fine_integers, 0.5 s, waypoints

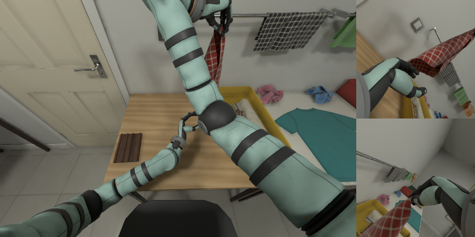R 552 -126 487, 32 -46 -83, 19 -82 54, 0, tips 12 39 104, 18 44 106, 3 37 105. L 458 -87 200, 33 -91 26, -94 -34 0, 36, tips 12 -15 104, 18 -63 105, 3 -64 105. Base. Head 0 46. Camera 114 1 614, 64 0 -77, 0 -100 0
55207,-12564,48684,25540,3754,3570,0,1237,3931,10411,1822,4358,10593,317,3741,10490,45756,-8745,19992,12332,-8573,16027,3587,1220,-1507,10429,1787,-6311,10496,345,-6397,10531,0,0,0,-10,7990

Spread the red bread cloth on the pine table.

54760,-11792,48582,25208,4093,3755,0,1735,7131,8459,1521,1815,9183,472,2626,9711,45758,-8754,19987,12333,-8573,16027,3602,1229,-1485,10430,1782,-6271,10493,348,-6401,10527,0,-2,-1,-10,7986
